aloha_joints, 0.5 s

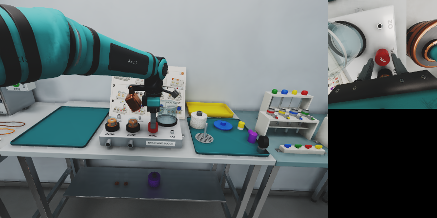R joints 41 1 103 0 76 -116, 518 -396 95, 0 0 -100, -97 25 0, 51. Camera -76 -241 436, 86 -29 -41, -30 -95 4
[0.712, 0.024, 1.797, -0.003, 1.318, -2.030, 0.46]

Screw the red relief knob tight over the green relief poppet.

[0.712, 0.025, 1.797, -0.002, 1.320, -1.744, 0.32]
